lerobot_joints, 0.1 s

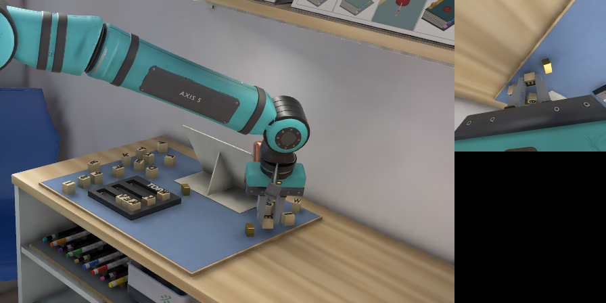R joints 33 14 98 16 66 -88, 697 -344 823, 17 19 -97, -75 66 0, 21. Camera -392 -1174 1490, 70 61 -36, 68 -73 7
{"j1.pos": 32.9, "j2.pos": 13.7, "j3.pos": 98.4, "j4.pos": 16.1, "j5.pos": 66.4, "j6.pos": -87.6, "grip.pos": 19}

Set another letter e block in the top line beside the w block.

{"j1.pos": 32.8, "j2.pos": 12.5, "j3.pos": 97.3, "j4.pos": 15.8, "j5.pos": 68.3, "j6.pos": -84.6, "grip.pos": 0}
